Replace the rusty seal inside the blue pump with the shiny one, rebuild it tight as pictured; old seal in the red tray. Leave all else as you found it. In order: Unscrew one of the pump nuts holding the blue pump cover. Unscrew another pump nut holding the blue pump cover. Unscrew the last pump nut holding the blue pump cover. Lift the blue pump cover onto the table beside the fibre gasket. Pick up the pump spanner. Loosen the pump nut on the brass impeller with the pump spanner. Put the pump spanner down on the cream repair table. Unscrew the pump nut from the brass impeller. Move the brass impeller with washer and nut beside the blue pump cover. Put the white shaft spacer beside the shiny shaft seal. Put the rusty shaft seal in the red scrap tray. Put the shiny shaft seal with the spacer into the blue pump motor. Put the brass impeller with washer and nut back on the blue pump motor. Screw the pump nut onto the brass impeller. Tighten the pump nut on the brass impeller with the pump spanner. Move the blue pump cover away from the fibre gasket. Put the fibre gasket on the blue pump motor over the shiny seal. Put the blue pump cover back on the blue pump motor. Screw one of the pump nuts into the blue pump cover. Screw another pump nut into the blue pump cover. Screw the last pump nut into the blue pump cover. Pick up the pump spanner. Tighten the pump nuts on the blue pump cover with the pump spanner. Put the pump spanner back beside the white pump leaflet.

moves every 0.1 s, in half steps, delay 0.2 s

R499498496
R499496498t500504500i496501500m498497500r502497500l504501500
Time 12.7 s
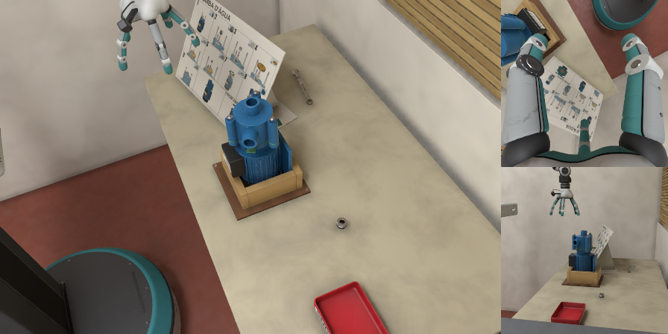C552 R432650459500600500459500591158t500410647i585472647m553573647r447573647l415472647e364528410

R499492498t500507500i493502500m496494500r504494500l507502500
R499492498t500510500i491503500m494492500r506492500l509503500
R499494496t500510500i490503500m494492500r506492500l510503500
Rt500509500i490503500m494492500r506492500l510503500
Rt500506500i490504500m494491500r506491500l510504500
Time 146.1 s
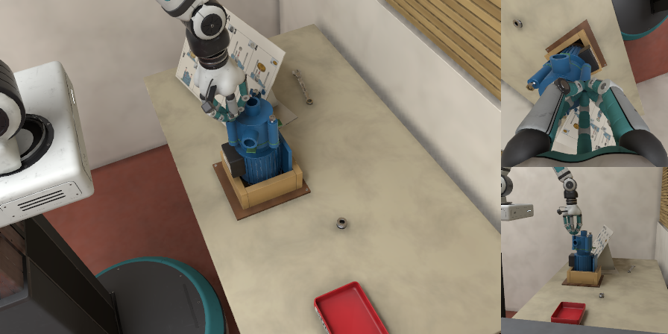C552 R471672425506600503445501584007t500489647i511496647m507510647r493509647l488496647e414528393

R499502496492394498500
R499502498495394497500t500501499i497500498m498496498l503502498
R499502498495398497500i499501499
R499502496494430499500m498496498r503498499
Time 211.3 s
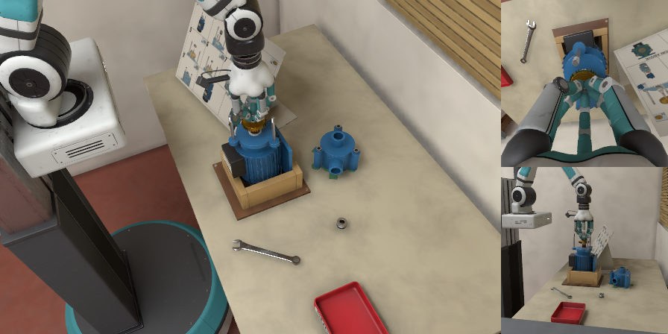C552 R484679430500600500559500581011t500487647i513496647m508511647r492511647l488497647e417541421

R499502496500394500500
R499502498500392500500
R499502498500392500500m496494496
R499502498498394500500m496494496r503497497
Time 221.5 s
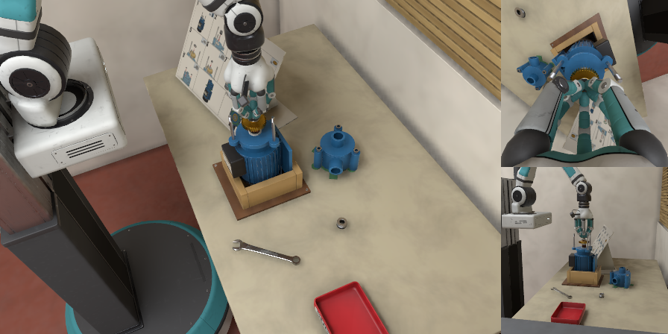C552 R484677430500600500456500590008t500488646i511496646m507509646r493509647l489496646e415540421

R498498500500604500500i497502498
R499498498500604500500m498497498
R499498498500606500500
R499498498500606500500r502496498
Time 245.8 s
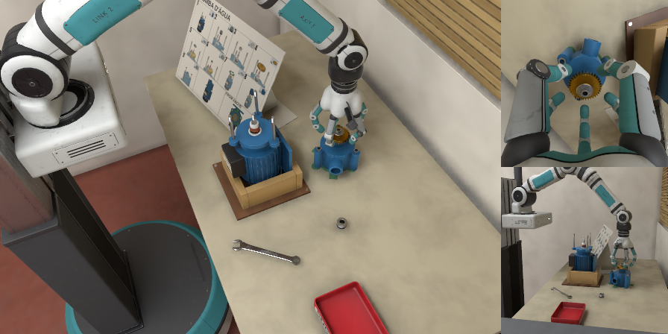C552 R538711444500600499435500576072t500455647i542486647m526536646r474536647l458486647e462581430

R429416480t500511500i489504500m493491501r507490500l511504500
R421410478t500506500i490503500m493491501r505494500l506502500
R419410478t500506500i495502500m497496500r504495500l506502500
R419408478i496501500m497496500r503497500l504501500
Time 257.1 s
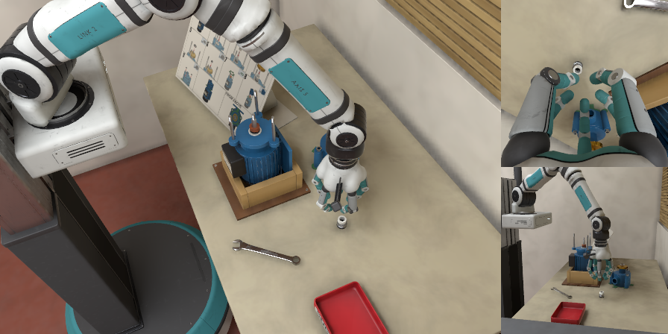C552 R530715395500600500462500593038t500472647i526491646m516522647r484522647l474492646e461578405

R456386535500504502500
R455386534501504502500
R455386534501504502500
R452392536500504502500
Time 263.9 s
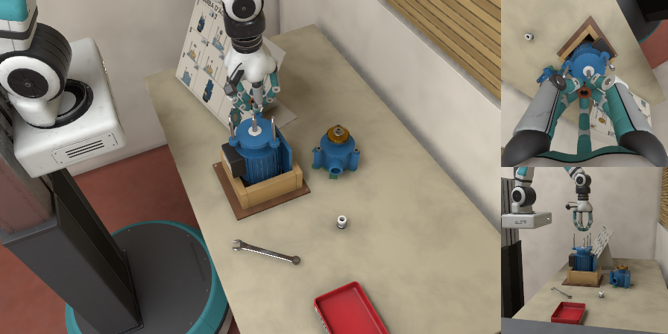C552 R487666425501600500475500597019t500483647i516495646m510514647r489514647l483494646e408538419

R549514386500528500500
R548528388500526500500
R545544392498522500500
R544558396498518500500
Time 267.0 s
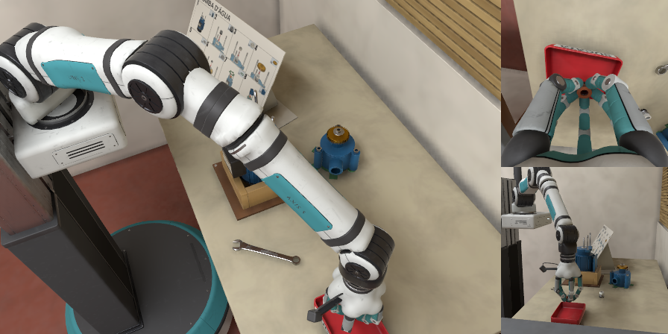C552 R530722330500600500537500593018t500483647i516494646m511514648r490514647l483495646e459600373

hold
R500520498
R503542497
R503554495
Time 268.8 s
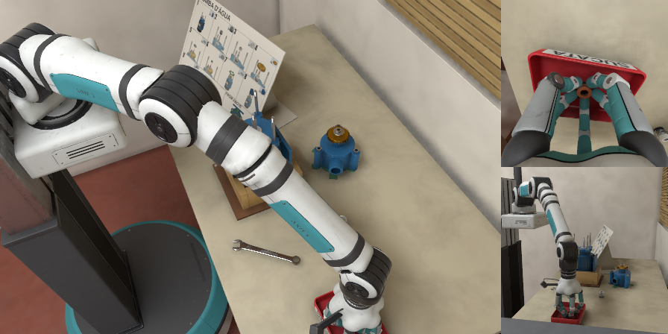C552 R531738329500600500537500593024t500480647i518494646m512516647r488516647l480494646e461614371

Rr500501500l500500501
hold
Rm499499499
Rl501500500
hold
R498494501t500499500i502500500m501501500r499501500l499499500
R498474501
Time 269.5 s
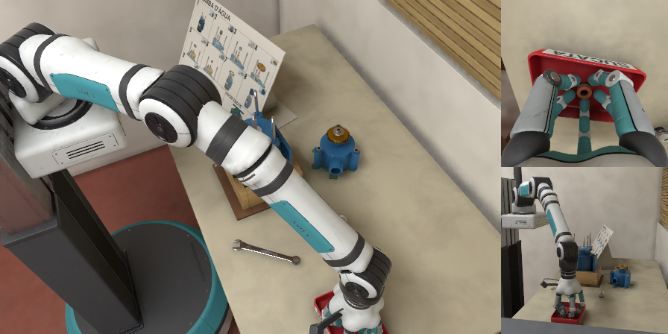C552 R531738329500600500537500593032t500476646i523492647m514519646r485520647l477493647e461614371

R498456501
R498454510t500499500
R499464522500498500500t500498500i501500500m501502500r499501500l499499500
R501476548500492500500l498499500
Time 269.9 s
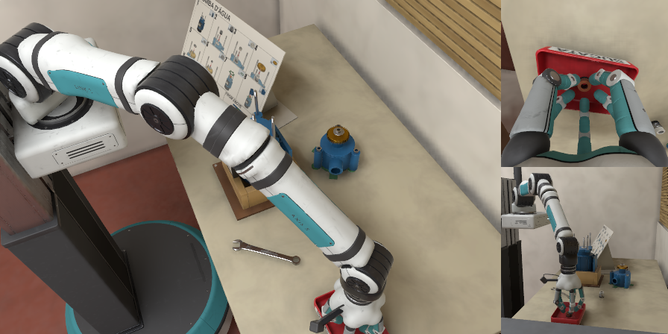C552 R531732329500600500537500593035t500475647i524492647m515520647r485521647l476492647e461610371

R503488573500486500500
R503492597500484500500l499500500
R505492613500482500500
R505490621502480500500
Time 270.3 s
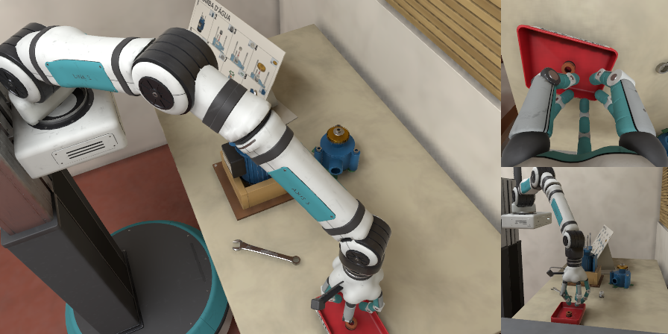C552 R532728341501600500530500595038t500473647i525492647m516522647r484522647l474491647e461602376

R505490621502478500500
R504490618500478500500
R504490616500480500500
R503492604500484500500
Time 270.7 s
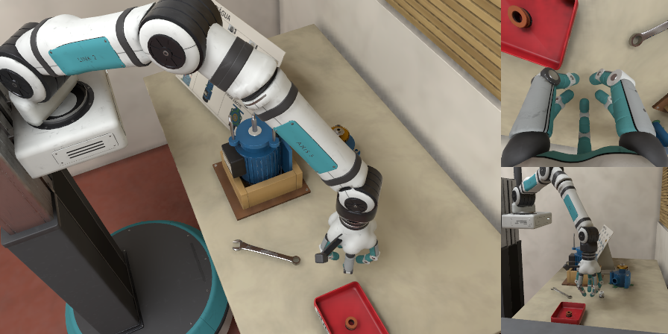C552 R534727367500600500516500599038t500473647i525492647m516522647r484522647l474491647e464593388

R502494585502486500500
R502494558502490500500
R501496537502494500500
R499496520500496500500
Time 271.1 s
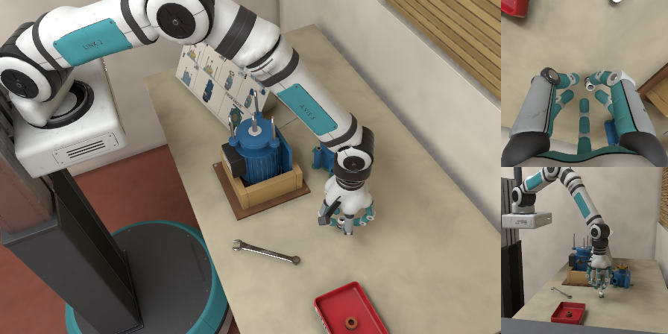C552 R534726387500600500504500600038t500473647i525492647m516522647r484522647l474491647e465589400

R500498510
R499498506
hold
hold
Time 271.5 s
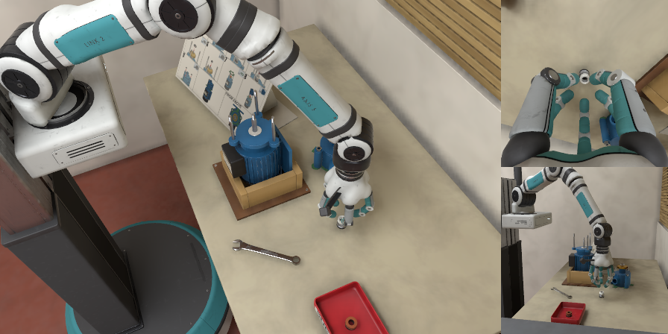C552 R535725392500600500501500600038t500473647i525492647m516522647r484522647l474491647e466588403

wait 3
R498526500
R498554500
R498560500
R500546500
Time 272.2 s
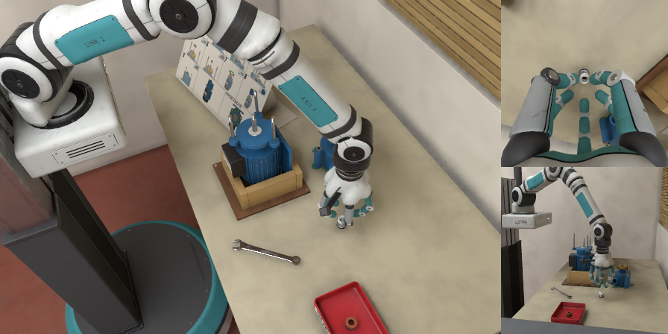C552 R535727392500600500501500600038t500473647i525492647m516522647r484522647l474491647e466590403

R498528500
R498514500
R500504500500500498500
hold
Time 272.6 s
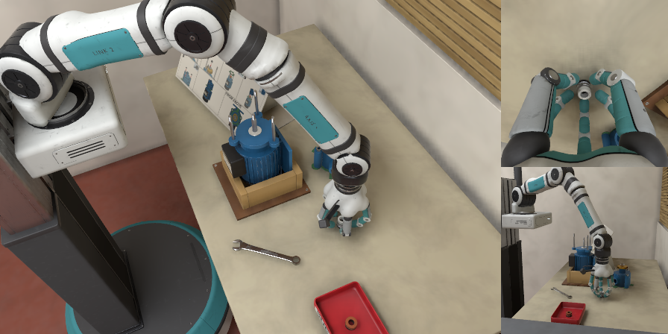C552 R535738392500600500501500600038t500473647i525492647m516522647r484522647l474491647e469598403

hold
Rt500502500i498500500m499499500r501498500l502501500
Rt500505500i495501500m497496500r503496500l505502500
Rl505502500
Rt500505500i495502500m497496500r504496500l506502500
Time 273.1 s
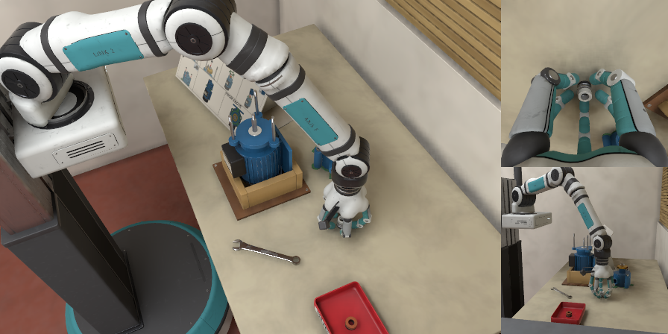C552 R535739392500600500501500600038t500473646i525492647m516522647r484522647l474492647e469599402

Rt500505500i495502500m497496500r504495500l506502500
Rt500505500i495502500m497496500l506502500
Rt500505500i494502500m497496500r503495500l506502500
Rt500500499i499500499m497495500r501499499l502500499
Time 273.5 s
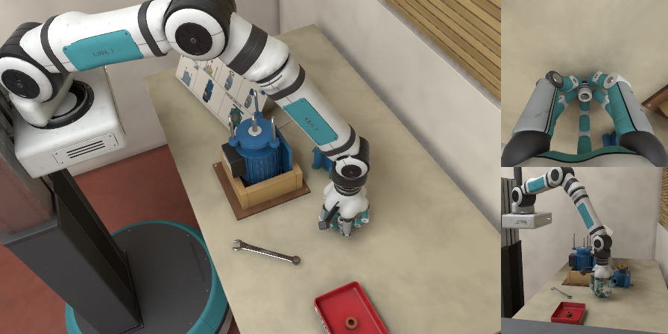C552 R535739392500600500501500600026t500479647i520494647m513518647r488517647l480494647e469599402

Rt500503498i494502497m497496498r503495497l506502497
Rt500508496i487504493m494491494r508489493l513504493
Rt500513493i481506489m490486489r511485489l519506489
Rt500514493i480506488m489485489r512484489l520507488
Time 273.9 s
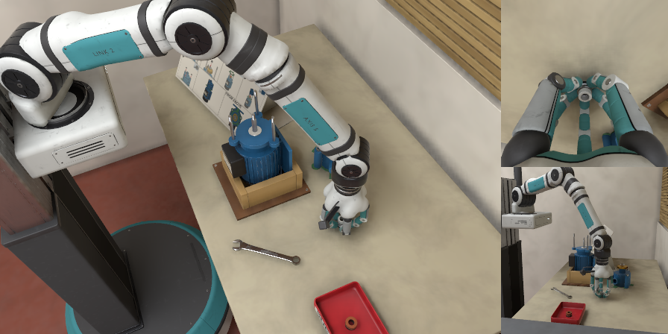C552 R535739392500600500501500600021t500481647i518494647m511515648r489515647l482494648e469598402

Rt500513493r511484489
Rm490486490
hold
Ri481505489
hold
R498494501
R496478501
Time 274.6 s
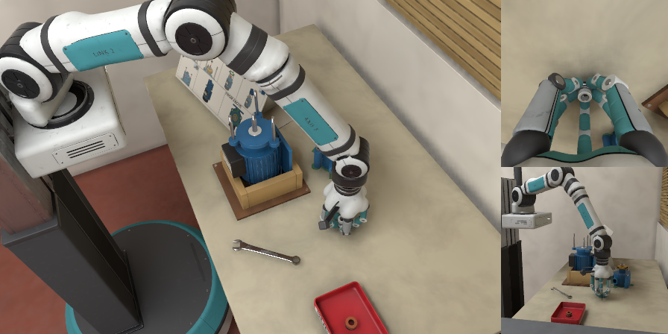C552 R535739392500600500501500600019t500482646i517495647m510514646r490514646l484494647e469599402

R493458502
R483438510500502500500
R470428521500504500500
R462416530500506500500i481504489r509484490
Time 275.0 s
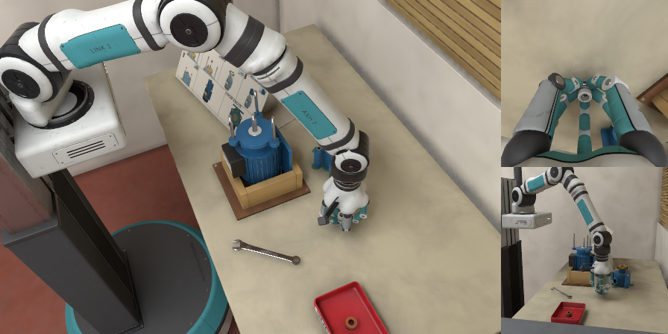C552 R534733392500600500502500600019t500482646i517495647m510514646r490514646l484494647e468595403

R457410533500508500500
R455408532501508502500
R455408532501508502500
R457408533500508502500
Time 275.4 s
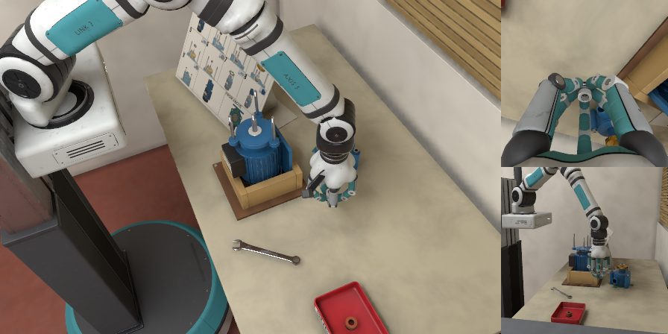C552 R526715398501600500506500600019t500482646i517495647m510514646r490514646l484494647e460577406

R455408532500508502500
R455408532502508500500
R457408531502508500500
R457408531500508502500
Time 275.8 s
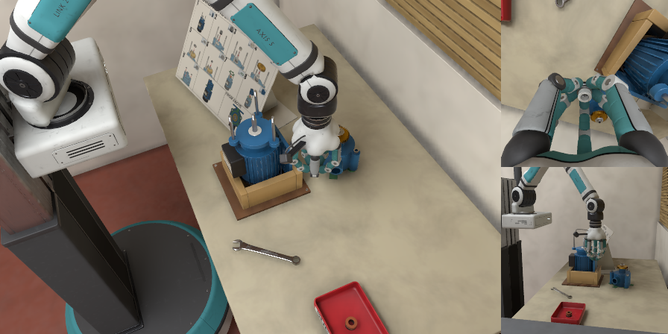C552 R517696405501600500512500599019t500482646i517495647m510514646r490514646l484494647e448561411

R455410532500508502500
R453412534501506502500
R450416537501504502500
R441430545
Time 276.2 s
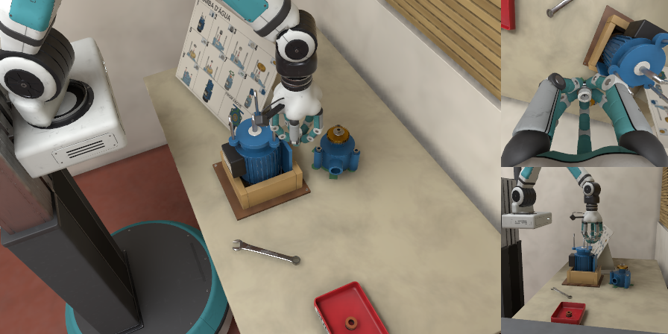C552 R507676412501600500518500598019t500482646i517495647m510514646r490514646l484494647e432548415

R432450551500498500500
R429476553500492500500i480503488r510485490l519508487
R435498548501490502500
R453508534501492502500
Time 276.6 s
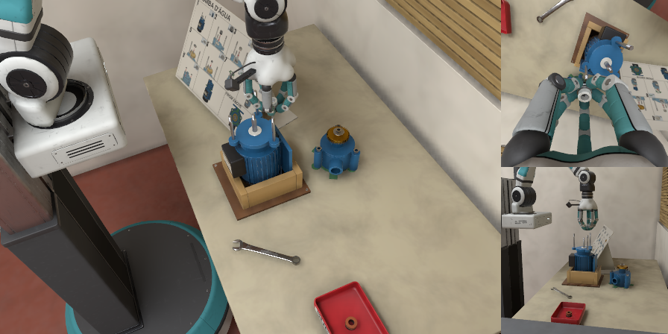C552 R494663422501600500518500598019t500482646i517495647m510514646r490514646l484494647e414540418

R470508521502494500500
R483504512502496500500
R488502505
R496500501500498500500
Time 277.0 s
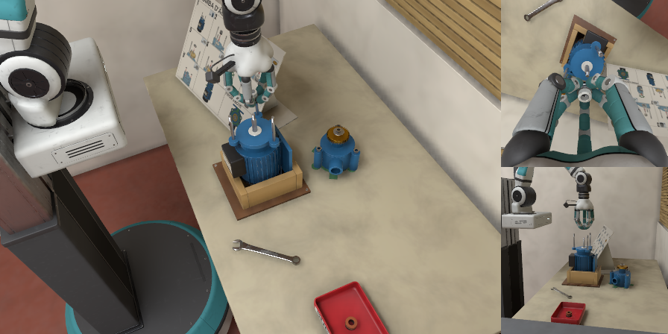C552 R485665429501600500513500599019t500482646i517494647m510514646r490514646l484495647e407538419

hold
hold
hold
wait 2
Rr509485491l519506489
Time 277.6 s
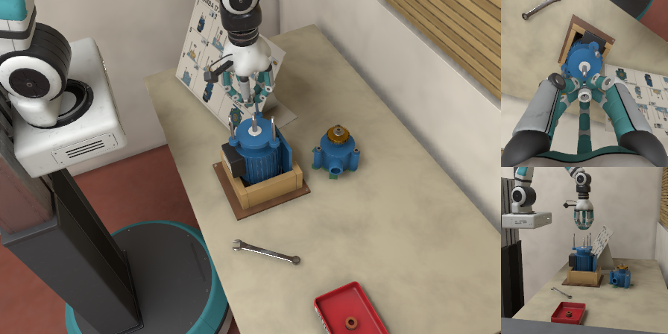C552 R484665430500600500511500599019t500482646i517494647m510514646r490514646l484495647e406538419

R499500496
hold
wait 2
R498520500
R500540500500502500500
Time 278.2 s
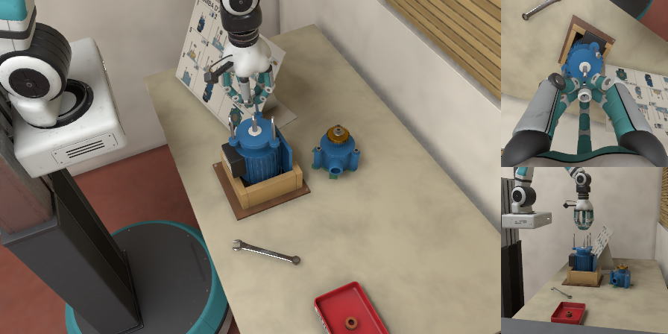C552 R484665430500600500511500599019t500482646i517494647m510514646r490514647l484494647e406538419

R502542500
R500530500
R498520500500500500500
R499512498
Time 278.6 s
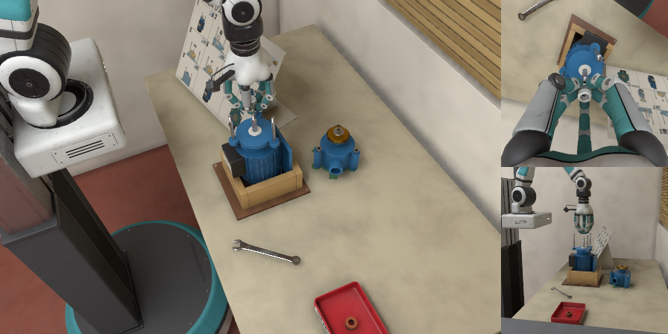C552 R485672430500600500512500599019t500482646i517494647m510514646r490514647l484494647e411539420

R499504498
hold
hold
R499500498
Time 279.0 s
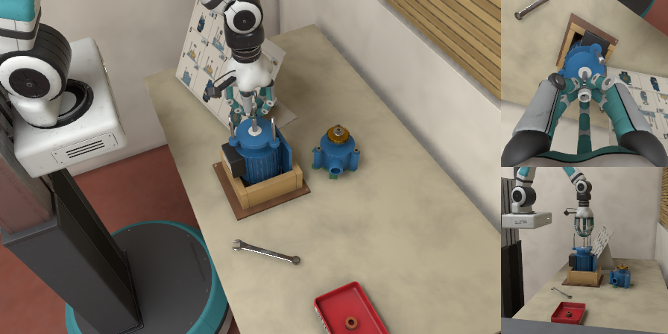C552 R484675430500600500512500599019t500482646i517494647m510514646r490514647l484494647e414540420

R499506498
R498510500
R498510500
R499510498
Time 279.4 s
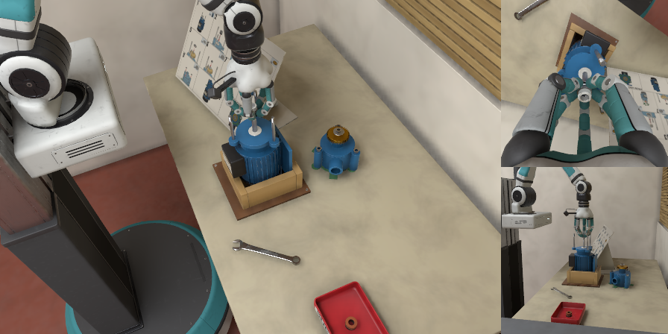C552 R484676430500600500512500599019t500482646i517494647m510514646r490514647l484494647e414540420

R499510498i481503489r508484490l520507488
R499510498
R498510500
R499510498
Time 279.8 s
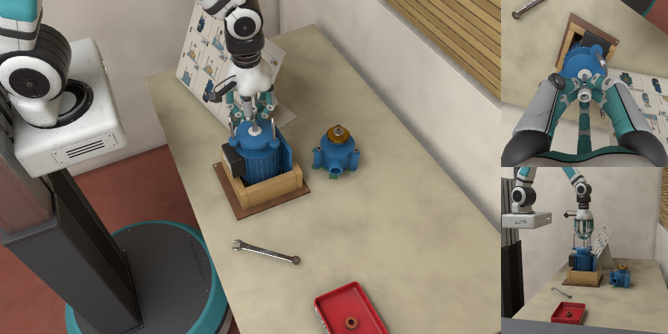C552 R484679430500600500512500599019t500482646i517494647m510514646r489514647l484494647e416541421

R499510498
R499510498
R499512498
R499498498t500513493m490487490r510485491
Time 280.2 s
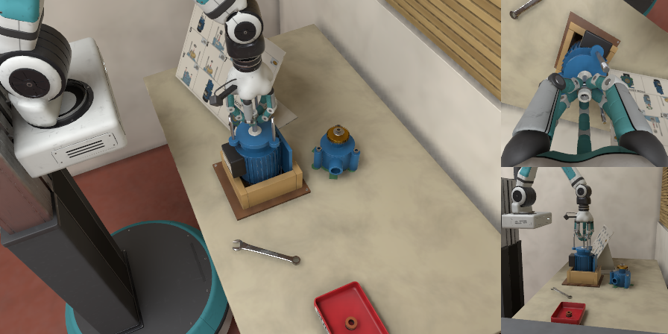C552 R484681430500600500512500599019t500482646i517494647m510514646r489514647l484494647e418541421

hold
hold
hold
hold
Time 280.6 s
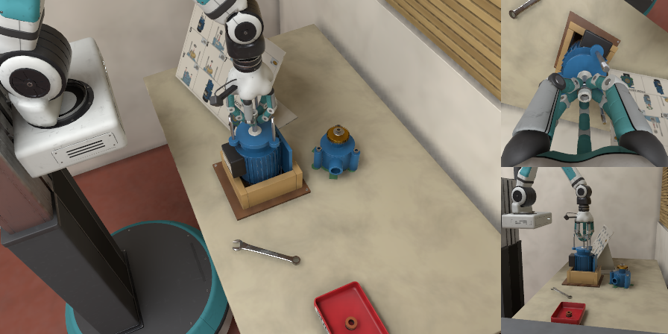C552 R484681430500600500512500599019t500482646i517495647m510514646r489514647l484494647e418541421

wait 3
R499502496
R499506496
R497508497
R497508495
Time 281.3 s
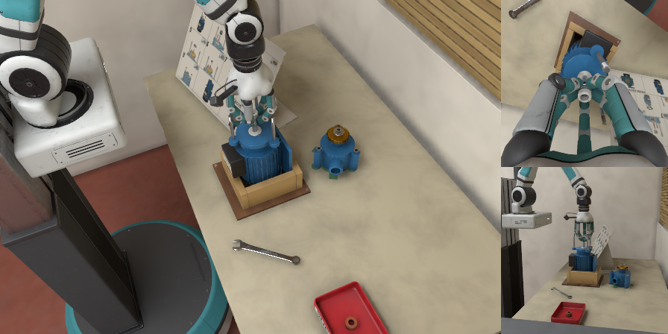C552 R485681430500600500512500599019t500483646i517495647m510514646r489514647l484495647e418542421

R499508496
R499508496
R497508495
R497508495
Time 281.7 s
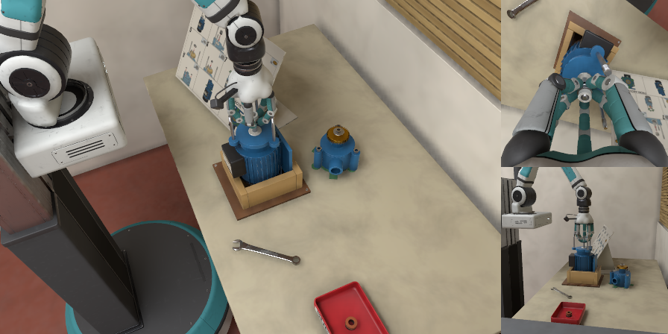C552 R485683430500600500512500599019t500483646i517495647m510514646r489514647l484495647e420542421

R497510495
R497512495
R499510496
R499508496
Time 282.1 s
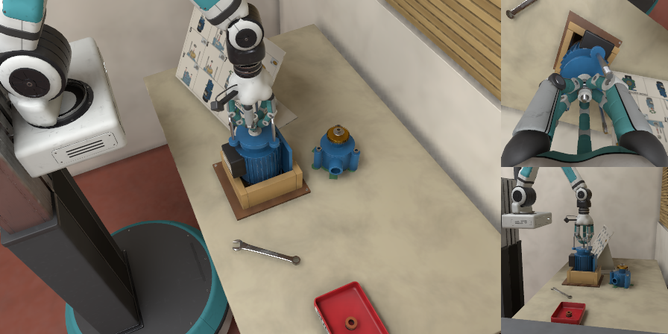C552 R484685430500600500512500599019t500483646i517495647m510514646r489514647l484495647e421543421

R497508495
R497510495
R497510495i480501489r510484489
R499508496
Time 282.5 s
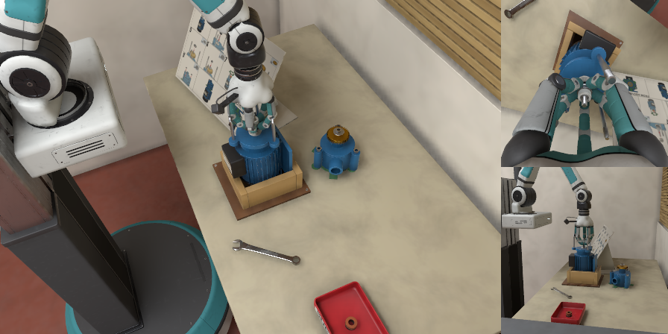C552 R484687430500600499512501599019t500483646i517495647m510514646r489514647l484495647e423544422

R499508496
R497510495
R497510495
hold
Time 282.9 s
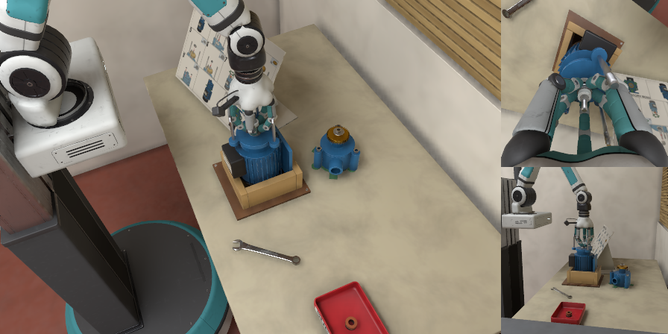C552 R484689430500600499512501599019t500483646i517494647m510514646r490514647l484495647e424544422

hold
hold
R499498498500500500500
Rm489487491l520505487
hold
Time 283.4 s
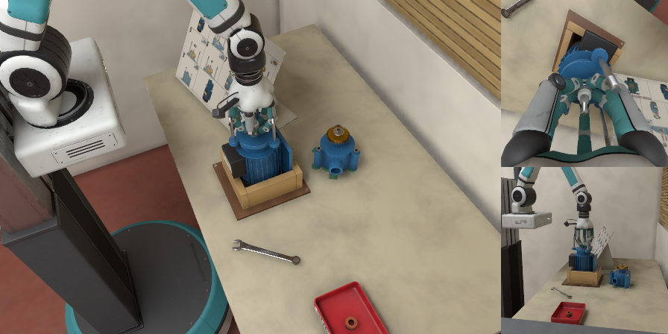C552 R484690430500600499512501599019t500483646i517494647m510514646r490514647l484495647e425545422

hold
R499498498
R499498498500500500500
hold
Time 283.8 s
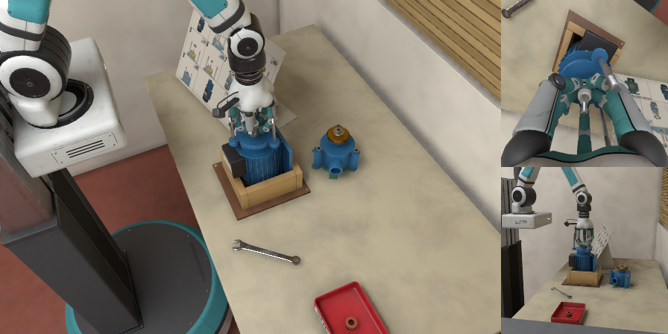C552 R484690430500600499512501599019t500483646i517494647m510514646r490514647l484495647e425545422

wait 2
Rt500507497i489501495m494493496r506491495l511503494
Rt500501500i499500500m499499500r501499500l501500500
Rt500499500i501500500m500501500r500501500l499500500
Rm500500499
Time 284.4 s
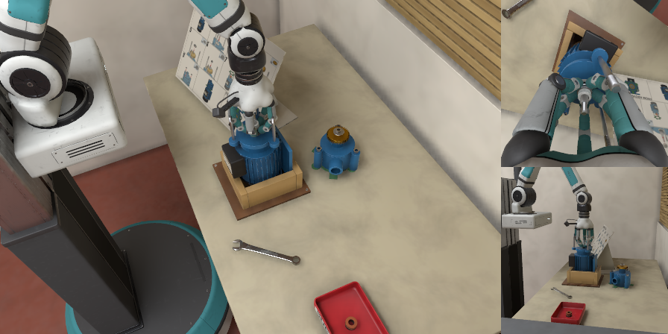C552 R485690430500600499512501599019t500482646i517494647m510514646r490514647l484494647e425545422

Rt500499499i500499499m500500499r499500499l500500499
Ri501499499m501501499r499500499l500499499
Rt500496499i504498499m503503499r497503499l496498499
Rt500492500i509496499m505507500r494507499l491496499
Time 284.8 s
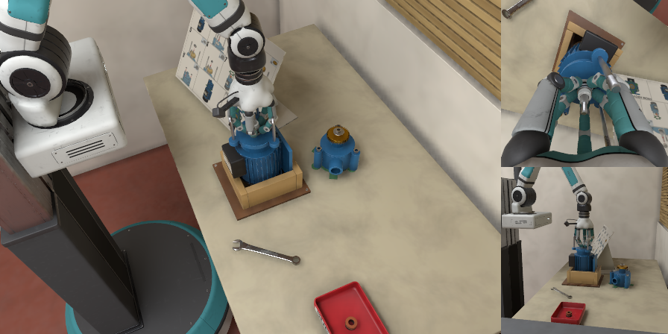C552 R484690430500600499512501599023t500480646i519494647m511516646r489516647l482494647e425545422

Ri509496500m504506501r495506500l490496500
Rt500496501i508496500r497504501l490496500
Ri505497500
Ri503498500
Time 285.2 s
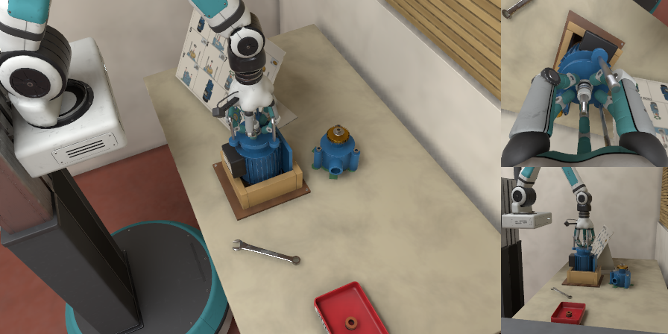C552 R484690430500600499512501599037t500473646i526492646m516521646r484521646l474492646e425545422

Rr501500500
Ri500499501l500499501
Ri499500501l501499501
Ri498500501l502499501
Ri497501500l503499500
R499494498t500498500i498500500m501501500r499501500l502499500
R499480496504500501500
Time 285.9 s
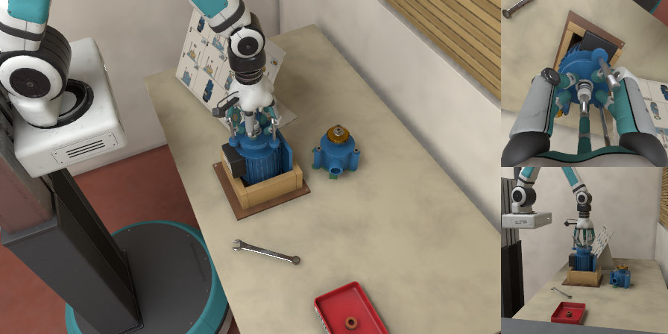C552 R484690430500600498512502599038t500473647i530490647m516522647r484522647l470491647e425545422

R497468495l502499500
R497462495
R497464495i499499499l502499499
R499474496
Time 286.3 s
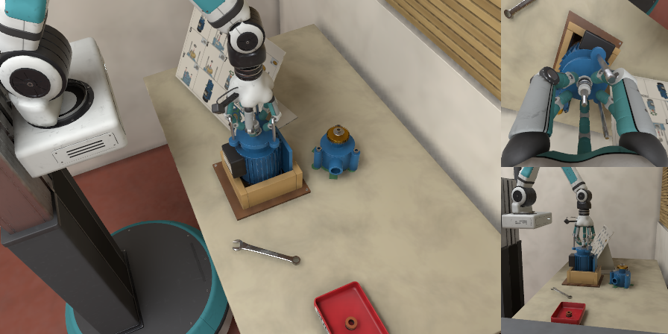C552 R484686430499600500512500599041t500471647i528491647m517523647r483523647l471491647e423543422

R501486496i499499499
hold
hold
hold
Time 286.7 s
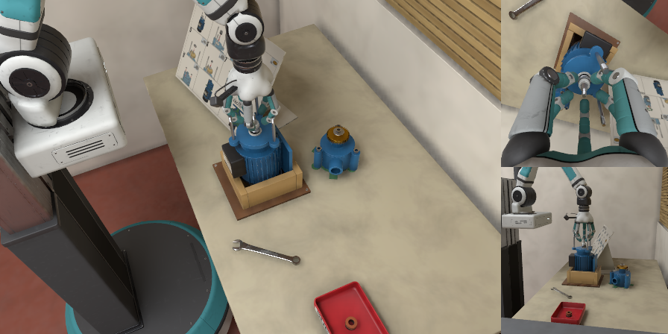C552 R484681430499600500512500599041t500471647i527492646m517523647r483523647l473492646e419542421

Rl500497501
Ri499498501
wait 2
R499472496i499498500l499497500
R499448496
R501436496
R506440499t500499500i501500500m501501500r499501500l499500500
R525460506t500496500i505500500m503504500r497504500l496501500
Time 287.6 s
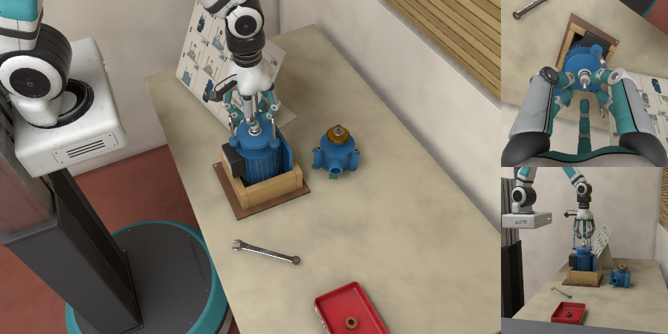C552 R484676430500600500512500599042t500471647i527490647m517523647r483523647l473489647e414540420

R549480512t500492500i508499500m505507500r495506500l493500500
R576496519500500500500t500490500i511497500m506509500r494508500l490498500
R597504524t500489500i511497500m507509500r493509500l489497500
R607522526m505507500
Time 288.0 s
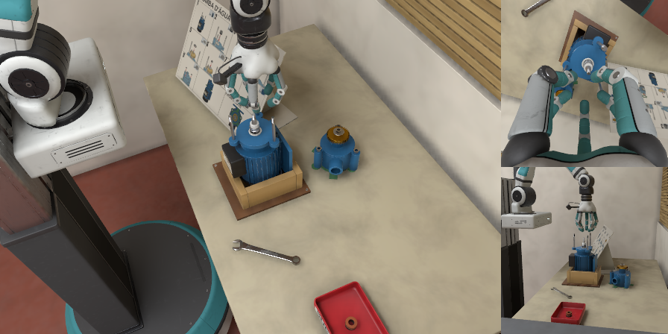C552 R490667431500600500512500599049t500467647i530490647m519526647r481526647l469490647e413540420

R605542526
R591566522
R580582520
R572592518
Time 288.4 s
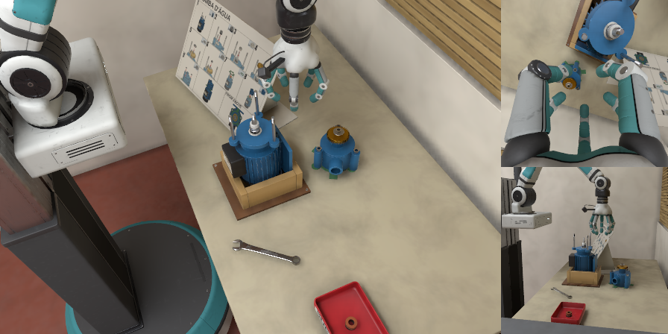C552 R512672437499600500512500599070t500456647i541487647m526535647r474535647l459487647e432549424

R568594517
R558584514
R547568511
R531546508
